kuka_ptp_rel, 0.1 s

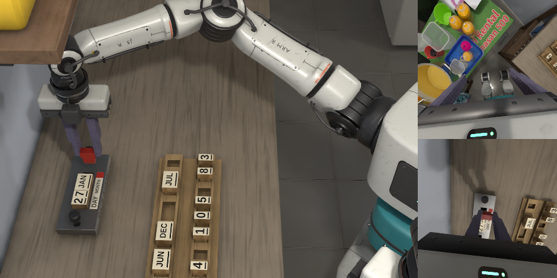R joints -23 117 7 60 -59 89 -63, 391 -650 101, -1 1 -100, -64 77 1, 31. L joints 144 10 -116 68 143 -100 50, 437 60 288, 0 0 -100, 0 -100 0, 128. Torso joints 212. Base. Camera 825 111 1072, -48 -46 -75, -67 74 -2

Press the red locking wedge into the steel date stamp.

R: PTP_REL {A1 -1.36, A2 0.38, A3 0.56, A4 -1.18, A5 0.61, A6 -0.06, A7 -0.62}
R: GRIP(0.7)
L: PTP_REL {A1 -0.03, A2 -0.03, A3 -0.01, A4 -0.05, A5 0.00, A6 -0.01, A7 -0.02}
